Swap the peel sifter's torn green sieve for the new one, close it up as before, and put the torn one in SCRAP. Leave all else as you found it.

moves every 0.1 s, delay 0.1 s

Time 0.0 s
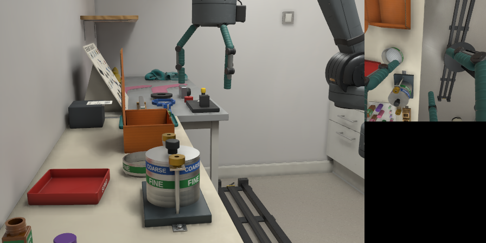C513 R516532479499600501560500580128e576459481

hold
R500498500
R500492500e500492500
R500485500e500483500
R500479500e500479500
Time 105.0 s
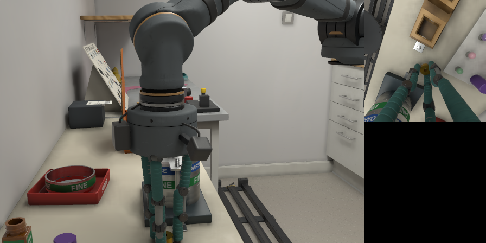C513 R490577386500600500478500403026e533478418

R500480500500473500500
R501477502500460501500
R501479503500450501500
R501481504501447500500
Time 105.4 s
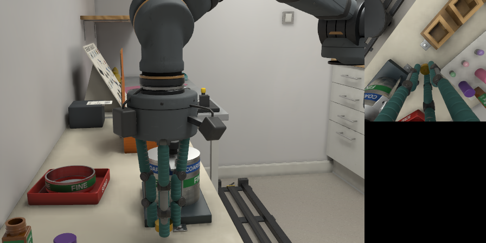C513 R490568386499600499535500406026e534471420

R502481504501446500500
R502481505501445500500
R503481508501445500500e504490507
R503483509500445500500
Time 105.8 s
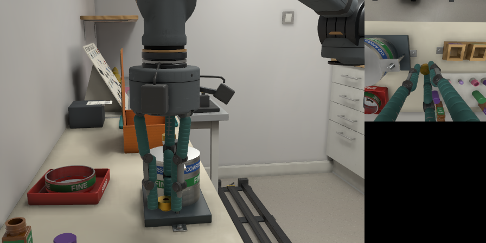C513 R491559388499600500593501462025e536465422

R503483510500445500500
R504484510501446500500
R504484511501445500500
R505485512500445500500
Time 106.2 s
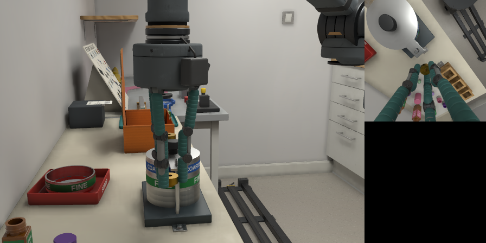C513 R493552393500600500590500544025e538459426

R505486513500446500500
R505486513500445500500
R505487514501447501500
R505488515501458501500
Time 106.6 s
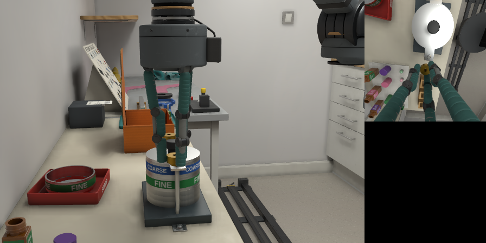C513 R495546399500600500529500596025e542454431

R505488514500471500500
R504493508500485499500
R501498503
R500500499501499500500
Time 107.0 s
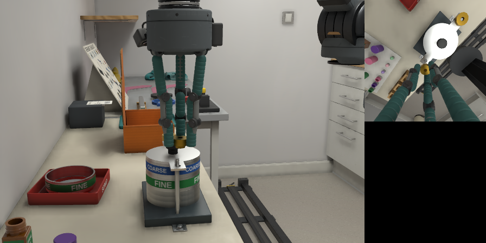C513 R497543403501600499502501600026e543451434

R500500499
R500501501
R497507503
R494512504e495509503
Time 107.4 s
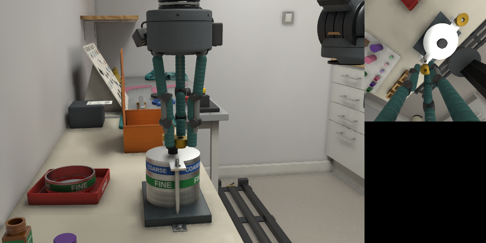C513 R497544403500600500502500600026e543452434

R495512503
R498508501
R500506500
R501506500
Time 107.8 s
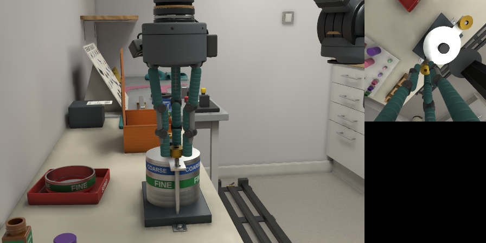C513 R495548404500600500502500600026e541454434

R500504500
hold
hold
hold
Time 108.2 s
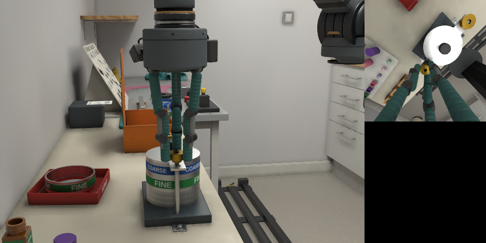C513 R495549404500600500502500600026e541455434

R500503500500506500500
R500505501500513500500
R500504501500524500500
R500502501500536500500
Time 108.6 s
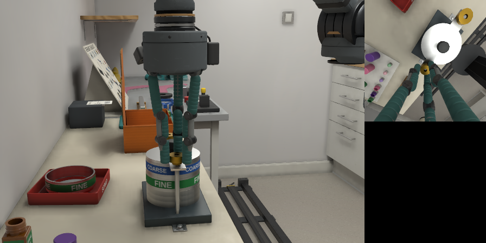C513 R495550404500600500529500596026e541455434

R500502501500547500500
R500502501500554500500
R500502501500557500500
R500502501500558499500e500503502
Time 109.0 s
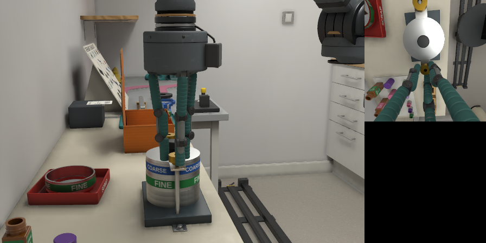C513 R495550404500600500590500544025e541455434

R500502500500558499500
R500502500499558500500
R500502500499558499500
R500502500499558499500
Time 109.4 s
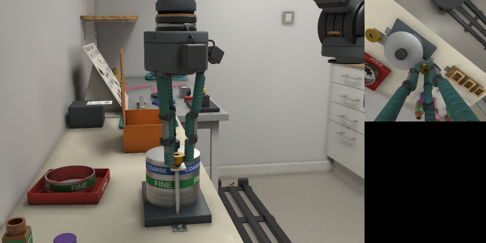C513 R495551404500600500591500459025e541455434

R500502500499557499500
R500502500499557499500e499504502
R500502500499557499500
R500502500499558500500
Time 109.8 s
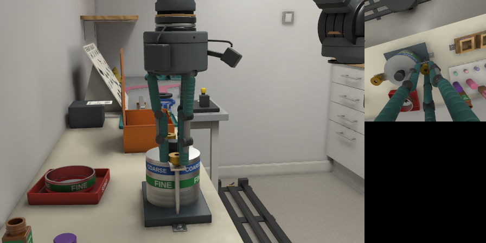C513 R495551404500600500527500404026e541456434

R500501500499558500500
R500501500499558499500
R500501500499557499500
R500501500500557499500e500505502
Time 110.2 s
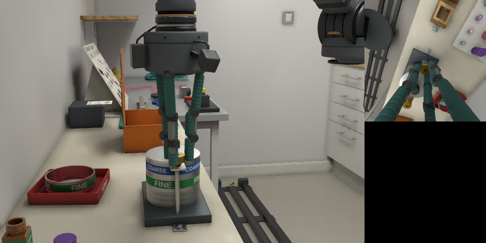C513 R495551404500600500443500418026e541455435

R500501500500558499500
R499501500499558500500
R499501500499557500500
R499501500499557499500
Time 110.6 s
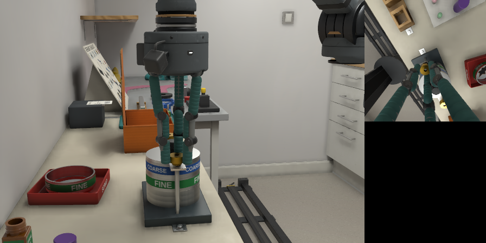C513 R495551404500600500400500491025e541456435

R499501500499558499500
R499501501500558499500
R500501501500557500500
R500501501500555500500e501503502
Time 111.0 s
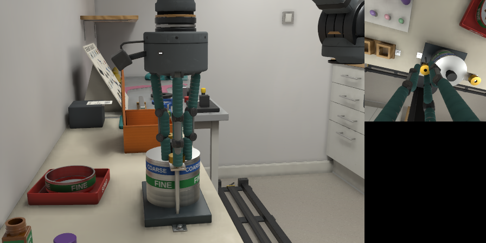C513 R495551404500600500429500571025e541456435

R500501501500545499500
R500501501499533499500
R500501501500518499500
hold
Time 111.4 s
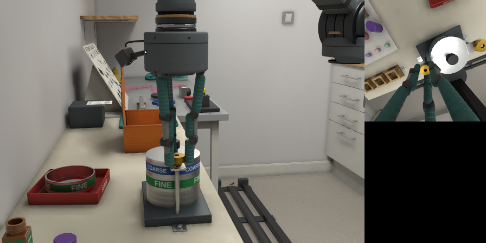C513 R495551404500600500463500593025e541457435

R500501501500501500500
hold
hold
R500501501500487500510
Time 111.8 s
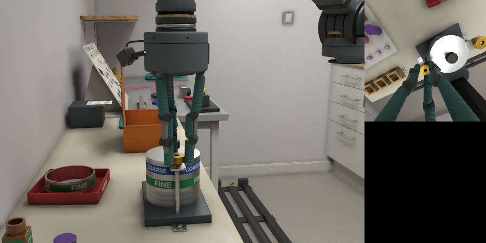C513 R495551404500600500461500592025e541457435

R500501501500473500509
R500501500500458500500
R500500499500447500500
R500500499500442501500
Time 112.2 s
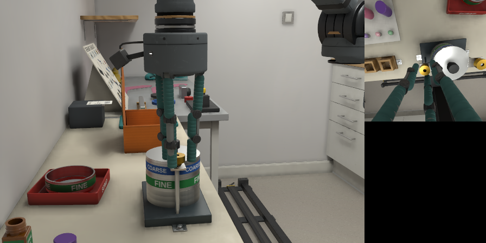C513 R495551404500600500412500548035e541457435

R500500500500441501500
R500499500500441501500
R500499500500441501500e500503501
R500500500500442501500
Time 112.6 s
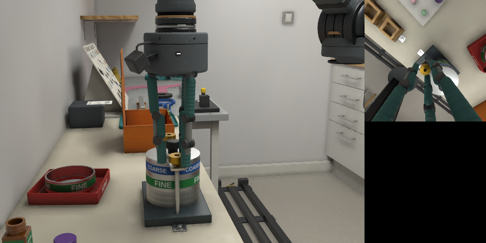C513 R495551404500600500404500472035e541456435

R500500500501441500500
R500500500501441500500
R500501499500442500500
R500500500500442500500
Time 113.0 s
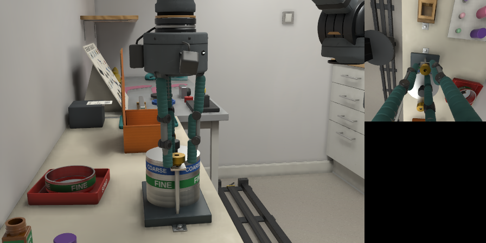C513 R495551404500600500462500407035e541456435

R500499501500441501500
R500500500500441501500
R500500500500441500500
R500500500500442500500
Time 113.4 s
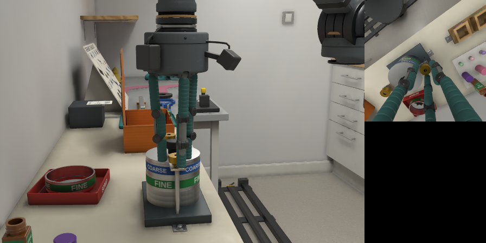C513 R495551404500600500558500419035e541455434

R500501500500441500500
R500500500501441501500e500503500
R500500500501442501500
R500500501500441500500
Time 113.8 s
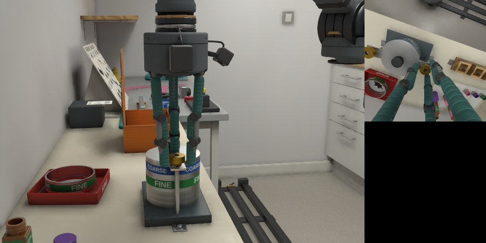C513 R495551404500600500599500484035e541456435

R500500500500444500500
R500500499500454500500
R500500499500469500486
R500500500500495500500
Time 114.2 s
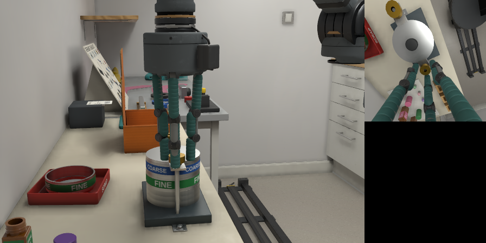C513 R495551404500600500587500550034e541455434

R500500501500520500500
R500500501500540500500
R500500500500553500500e501503501
R500500500500558499500
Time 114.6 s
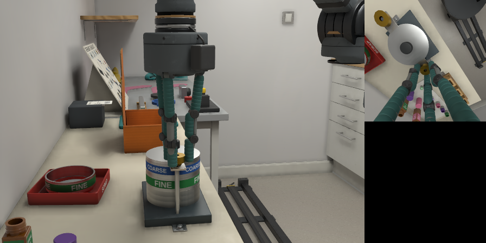C513 R495551404500600500599500488026e541455435

R500500500500558499500
R501500500500559499500
R501500500500559500500
R500500500500559499500
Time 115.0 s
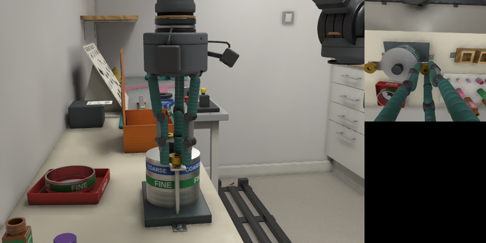C513 R495551404500600500562500421026e541455434

R500500500499558499500
R500500500500559500500e501503502
R500500500500559500500
R500500500499558500500
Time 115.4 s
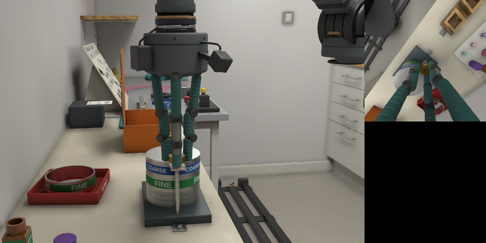C513 R495551404500600500467500406026e541456435

R500500500499559500500
R500500500499559499500
R500500500500558499500
R500500500500559499500
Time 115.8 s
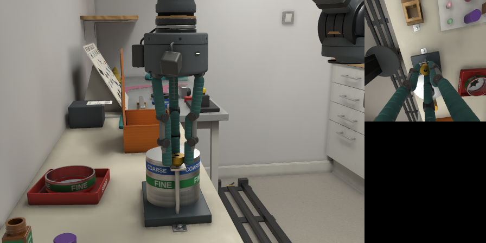C513 R495551404500600500410500456026e541456435

R500500500500559500500e500504501
R500500500500558500500
R500500500500558499500
R500500500500559499500
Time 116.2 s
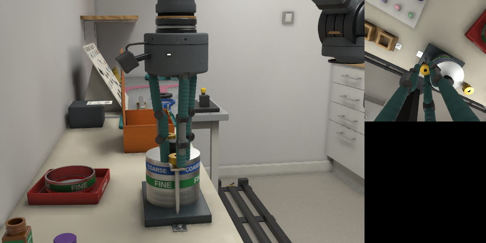C513 R495551404500600500415500553026e541457435

R500500500499557500500
R500500500500546500500
R500500500500533499500e500503501
R500500501500518499500
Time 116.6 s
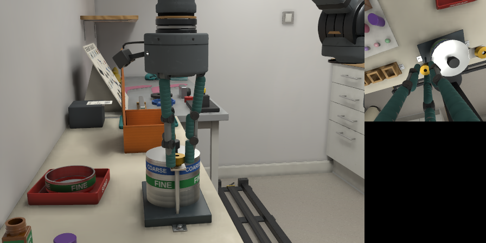C513 R495551404500600500461500592026e541457435

R500500501500506500500
hold
hold
R500500501500487500510
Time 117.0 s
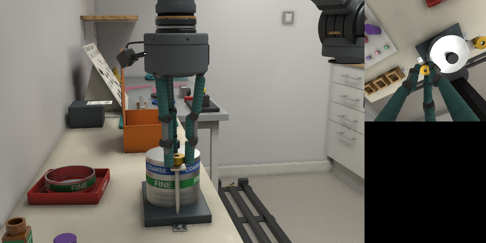C513 R495551404500600500461500592026e541458435

R500500501500473500508
R500500501500458500500
R500500500500447500500
R500500499500443500500e500501500
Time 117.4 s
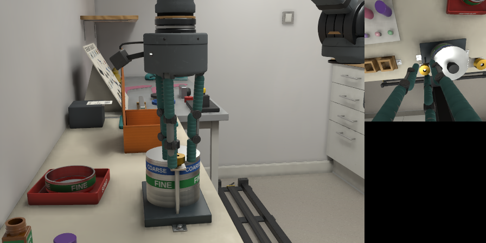C513 R495551404500600500418500557034e541457435

R500500499500442501500
R500500500500441501500
R500500500500441500500
R500500500500441500500
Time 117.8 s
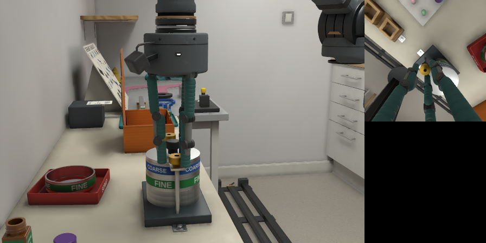C513 R495551404500600500408500460034e541457435

R500500500500442501500
R500500500500442501500
R500500500500442500500e500502501
R500500500500441500500
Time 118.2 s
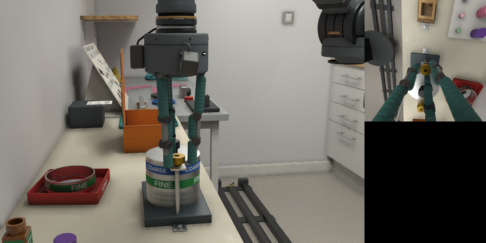C513 R495551404500600500472500404034e541456435

R500500500500441501500
R500500500500441501500
R500500500501441500500
R499500500501442500500
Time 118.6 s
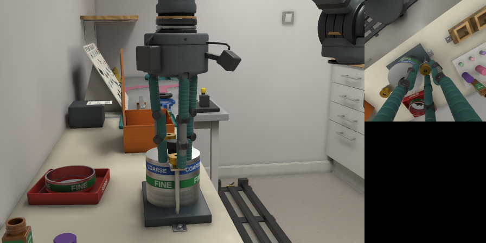C513 R495551404500600500549500413034e541456435

R499500500500442500500
R500500500500442501500
R501500500500441501500e500503501
R501500500500441500500
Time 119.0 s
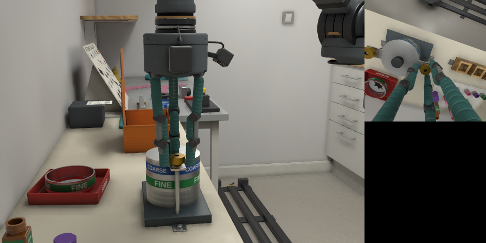C513 R495551404500600500599500483034e541456435

R500500500500443500500
R499500500500453501500
R500500500500469501487
R500500500501495500500
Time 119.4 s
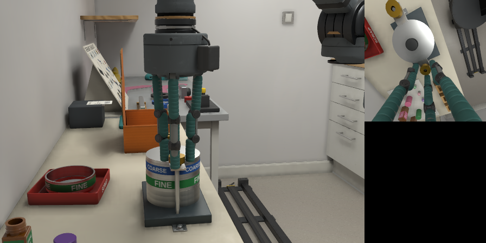C513 R495551404500600500587500550031e541456435

R500500500501520499500
R500500500500540499500
R500500500500553500500
R500500500500558500500
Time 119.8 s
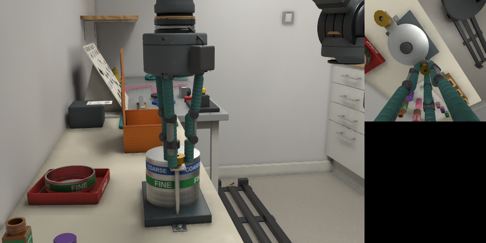C513 R495551404500600500600500499026e541456434

R501500500500559500500e501502501
R501500500499559499500
R501500500499558499500
R500500500499558499500
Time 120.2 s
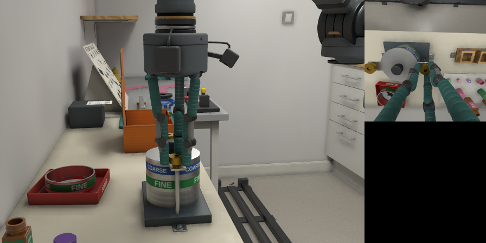C513 R495551404500600500553500415026e541456434

R500500500500559500500
R500500500500559500500e501502501
R500500500500559499500
R500500500499558499500
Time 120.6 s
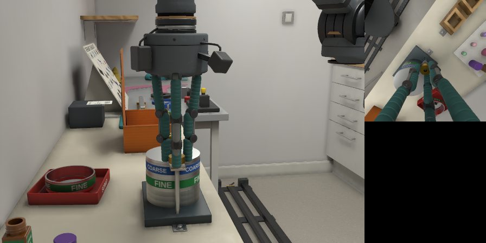C513 R495551404500600500477500403026e541457435

R500500500499558500500
R500500500500559500500
R500500500500559499500e500505502
R500500500500559499500
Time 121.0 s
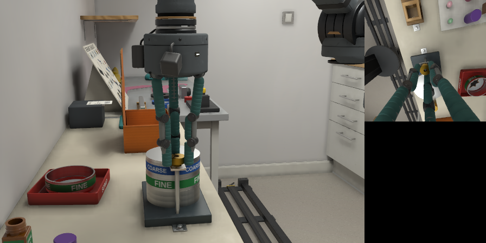C513 R495551404500600500406500467026e541457435

R500500500499558500500
R500500500500559500500
R500500500500559499500
R500500500500559499500
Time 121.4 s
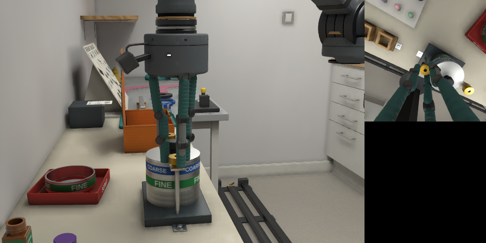C513 R495551404500600500415500553026e541457435

R500500500500556500500
R500500500500547500500
R500500500500534500500e500505501
R500500500500518500500
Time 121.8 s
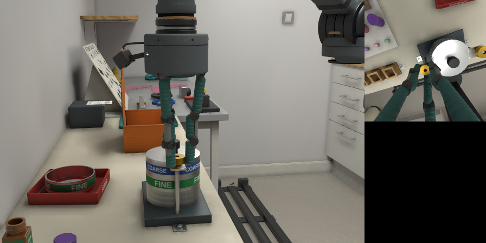C513 R495551404500600500459500591026e541458435

hold
hold
R500500501500488500510
R500500501500473500508
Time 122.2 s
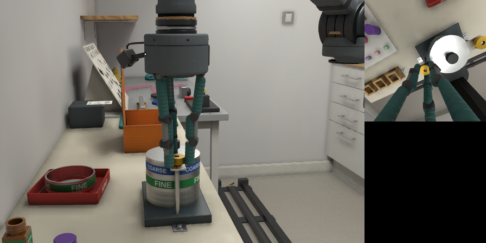C513 R495551404500600500452500588029e541458435

R500500500500459500500
R500500499500449500500
R500500500500444500500
R500500500500443500500
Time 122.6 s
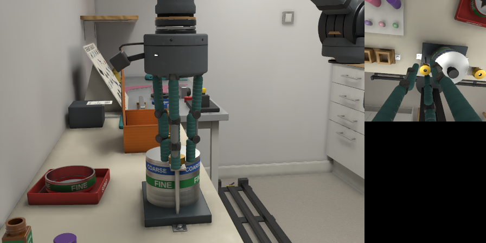C513 R495551404500600500404500529034e541458435

R500500500500443501500
R500500500500443501500
R500500500500443500500e500502501
R500500500500444500500
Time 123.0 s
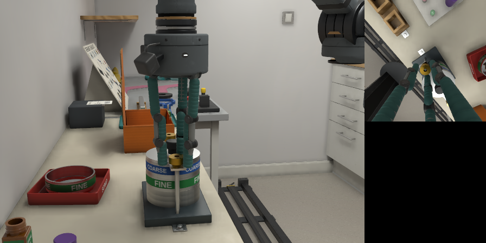C513 R495551404500600500416500446034e541457435

R500500500500443500500
R500500500500443501500
R500500500500444501500
R500500500500443500500
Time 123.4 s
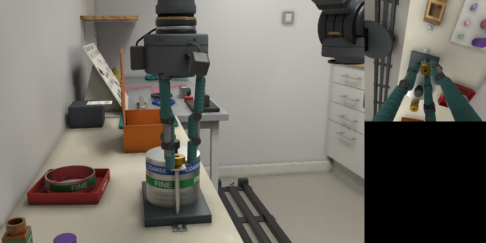C513 R495551404500600500487500401034e541456435

R500500500500443500500
R500500500500444500500
R499500500501443501500
R500500500500443501500e500503501
